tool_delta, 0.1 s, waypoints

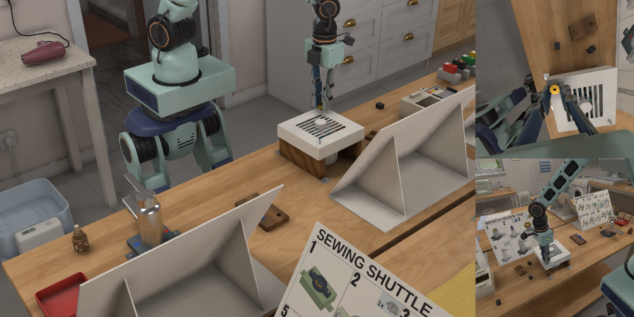R 204 787 1518, -1 100 0, 65 1 -76, 21. Base. Camera 921, -3 54 84, 100 5 0

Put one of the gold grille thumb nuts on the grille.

R500500504500500502479 B501500500
